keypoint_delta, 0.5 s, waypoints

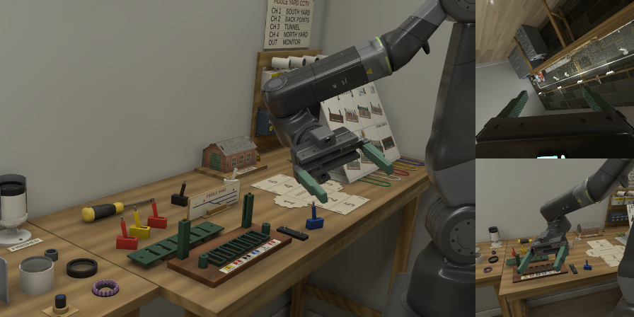R 209 261 832, 38 19 -91, 88 -37 29, 110. Base. Camera 486, 2 28 96, 100 -8 0

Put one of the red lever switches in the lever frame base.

R469449526475531517487634538 B500500500
